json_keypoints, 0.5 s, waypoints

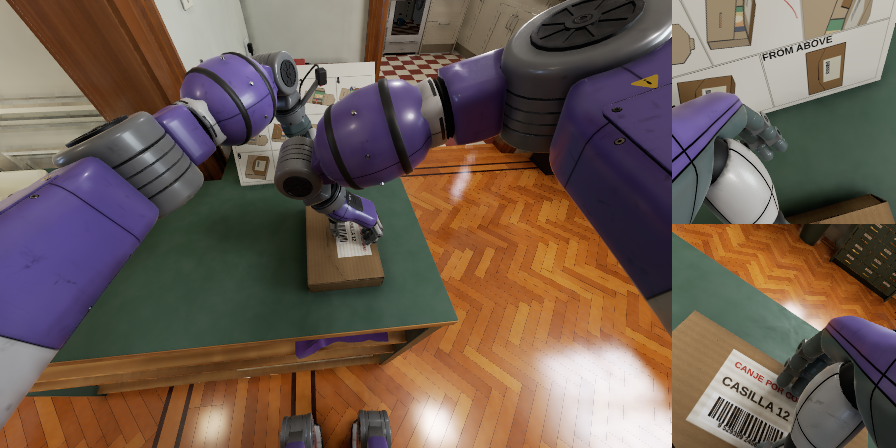R 465 -52 63, 4 8 -100, 5 -100 -8, 51, tips 16 13 124, 21 79 125, 4 80 125, -12 81 122. L 631 7 111, -52 -42 -74, -78 -12 62, 81, tips 15 2 124, 21 -94 126, 4 -95 126, -13 -96 121. Base. Camera 170 -4 475, 61 -3 -79, -5 -100 0
{"right": {"points": [460.2, -61.0, 182.9, 463.1, -16.3, 66.0, 466.3, -87.2, 60.6], "thumb": [15.7, 13.4, 124.2], "index": [21.0, 79.4, 125.5], "middle": [4.0, 79.7, 124.7], "ring": [-12.4, 80.7, 121.5]}, "left": {"points": [693.8, 57.1, 200.6, 591.5, 0.7, 142.8, 670.5, 13.0, 80.2], "thumb": [15.2, 1.6, 124.4], "index": [21.3, -94.5, 125.7], "middle": [3.7, -95.3, 125.6], "ring": [-12.7, -95.6, 121.2]}, "base": [0.0, 0.0, 0.000]}

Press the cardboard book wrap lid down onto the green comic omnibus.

{"right": {"points": [459.8, -66.5, 179.8, 462.5, -20.4, 63.3, 465.9, -92.2, 57.3], "thumb": [14.8, 13.8, 124.7], "index": [21.0, 81.2, 125.9], "middle": [3.9, 81.8, 126.4], "ring": [-12.2, 80.6, 121.5]}, "left": {"points": [694.0, 57.1, 200.4, 591.7, 0.7, 142.6, 670.7, 13.0, 80.0], "thumb": [14.5, 1.4, 124.2], "index": [20.8, -94.1, 126.1], "middle": [3.7, -95.4, 125.6], "ring": [-12.7, -95.5, 121.3]}, "base": [-0.1, 0.0, 0.000]}
